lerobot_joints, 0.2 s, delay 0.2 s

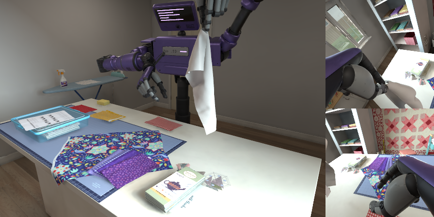R joints 83 14 -83 114 36 -69 120, 645 239 210, 0 68 -73, 100 1 0, 31, tips 26 41 217, 27 120 219, 11 76 129, -18 70 115, -37 68 104. L joints -8 145 30 92 105 -88 83, 696 572 622, 6 1 -100, -52 -86 -4, 0, tips 26 -68 218, 30 -91 220, 11 -79 110, -18 -75 98, -39 -73 89. Torso joints 507. Camera 1711 1101 591, -74 -59 -32, -62 79 -2
{"right_j1.pos": 82.7, "right_j2.pos": 14.1, "right_j3.pos": -83.5, "right_j4.pos": 114.3, "right_j5.pos": 36.3, "right_j6.pos": -68.8, "right_j7.pos": 119.7, "right_grip.pos": 19, "right_thumb_x.pos": 26.5, "right_thumb_y.pos": 40.5, "right_thumb_z.pos": 217.3, "right_index_x.pos": 26.8, "right_index_y.pos": 119.6, "right_index_z.pos": 219.4, "right_middle_x.pos": 11.0, "right_middle_y.pos": 76.1, "right_middle_z.pos": 129.2, "right_ring_x.pos": -17.6, "right_ring_y.pos": 70.1, "right_ring_z.pos": 115.1, "right_little_x.pos": -37.4, "right_little_y.pos": 68.3, "right_little_z.pos": 104.0, "left_j1.pos": -8.2, "left_j2.pos": 145.0, "left_j3.pos": 29.5, "left_j4.pos": 91.6, "left_j5.pos": 105.4, "left_j6.pos": -88.3, "left_j7.pos": 83.2, "left_grip.pos": 0, "left_thumb_x.pos": 25.9, "left_thumb_y.pos": -68.0, "left_thumb_z.pos": 218.4, "left_index_x.pos": 29.6, "left_index_y.pos": -91.4, "left_index_z.pos": 220.3, "left_middle_x.pos": 11.0, "left_middle_y.pos": -78.7, "left_middle_z.pos": 110.0, "left_ring_x.pos": -17.7, "left_ring_y.pos": -74.7, "left_ring_z.pos": 97.8, "left_little_x.pos": -38.5, "left_little_y.pos": -73.0, "left_little_z.pos": 88.8, "t1.pos": 507.3}

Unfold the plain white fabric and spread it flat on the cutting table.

{"right_j1.pos": 73.6, "right_j2.pos": 13.2, "right_j3.pos": -83.4, "right_j4.pos": 113.2, "right_j5.pos": 22.6, "right_j6.pos": -61.3, "right_j7.pos": 126.8, "right_grip.pos": 17, "right_thumb_x.pos": 26.5, "right_thumb_y.pos": 43.1, "right_thumb_z.pos": 217.2, "right_index_x.pos": 26.7, "right_index_y.pos": 118.9, "right_index_z.pos": 219.3, "right_middle_x.pos": 11.0, "right_middle_y.pos": 76.1, "right_middle_z.pos": 130.1, "right_ring_x.pos": -17.4, "right_ring_y.pos": 70.2, "right_ring_z.pos": 115.9, "right_little_x.pos": -36.4, "right_little_y.pos": 68.4, "right_little_z.pos": 103.9, "left_j1.pos": -19.6, "left_j2.pos": 145.6, "left_j3.pos": 43.8, "left_j4.pos": 84.0, "left_j5.pos": 102.0, "left_j6.pos": -106.7, "left_j7.pos": 96.5, "left_grip.pos": 0, "left_thumb_x.pos": 29.3, "left_thumb_y.pos": -101.1, "left_thumb_z.pos": 205.7, "left_index_x.pos": 35.0, "left_index_y.pos": -57.6, "left_index_z.pos": 205.9, "left_middle_x.pos": 11.0, "left_middle_y.pos": -78.4, "left_middle_z.pos": 110.1, "left_ring_x.pos": -18.1, "left_ring_y.pos": -75.3, "left_ring_z.pos": 97.3, "left_little_x.pos": -37.7, "left_little_y.pos": -72.9, "left_little_z.pos": 88.8, "t1.pos": 507.5}
